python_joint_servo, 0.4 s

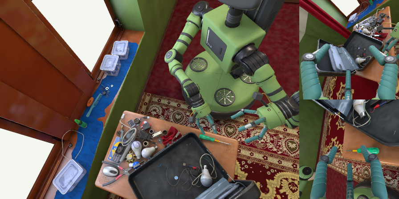R joints 63 -16 -71 79 -117 51 17, 375 354 101, 1 84 -55, 92 -22 -32, 67. L joints -17 60 85 130 -85 88 -13, 350 439 332, 93 -13 -35, -25 -91 -33, 102. Torso joints 213. Camera 624 505 1042, -5 -44 -89, -88 44 -17
right.servo_j([1.107, -0.279, -1.245, 1.375, -2.045, 0.897, 0.304])
right.gripper.move(0.067)
left.servo_j([-0.292, 1.054, 1.475, 2.263, -1.490, 1.539, -0.235])
left.gripper.move(0.102)
torso.move(0.213)

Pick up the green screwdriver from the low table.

right.servo_j([1.079, -0.360, -1.310, 1.227, -2.060, 0.814, 0.291])
left.servo_j([-0.291, 1.053, 1.475, 2.262, -1.489, 1.538, -0.237])
